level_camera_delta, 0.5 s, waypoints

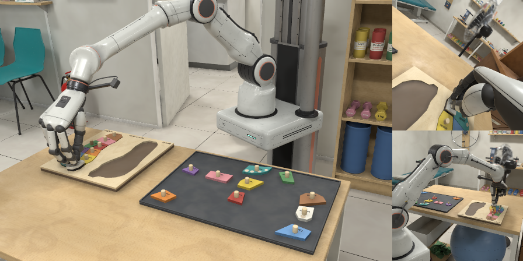R -384 536 1051, -1 100 -1, -48 -1 -88, 1, tips 21 56 178, 34 77 179, 9 78 179, -14 58 88, -31 56 80. Camera 588, -2 40 91, 100 4 0

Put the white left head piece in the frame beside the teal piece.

R501507499504503501499t500505499i499497499m500497499r500500500l501500500
